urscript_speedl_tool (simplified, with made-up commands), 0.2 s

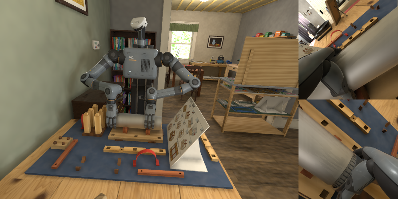R -220 511 943, 2 87 50, -3 50 -87, 96, tips 16 -27 114, 30 110 121, 6 101 125, -18 102 121. L 17 517 932, 1 100 0, 3 0 100, 96, tips 7 5 122, 30 -111 119, 6 -107 124, -18 -111 118. Base. Camera 1322, 2 34 94, 100 -5 0

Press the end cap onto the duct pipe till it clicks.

right: speedl(in_tool([-0.002, -0.014, -0.006, 0.00, 0.00, 0.00]), a=5)
right: rq_move(0)
right: set_thumb([0.000, 0.000, 0.000])
right: set_index([0.000, 0.000, 0.000])
right: set_middle([0.000, 0.000, 0.000])
right: set_ring([0.000, 0.000, 0.000])
left: speedl(in_tool([0.000, 0.000, 0.000, 0.00, 0.00, 0.00]), a=5)
left: rq_move(38)
left: set_thumb([0.000, 0.000, 0.000])
left: set_index([0.000, 0.000, 0.000])
left: set_middle([0.000, 0.000, 0.000])
left: set_ring([0.000, 0.000, 0.000])
set_base([0.000, 0.000, 0.00])
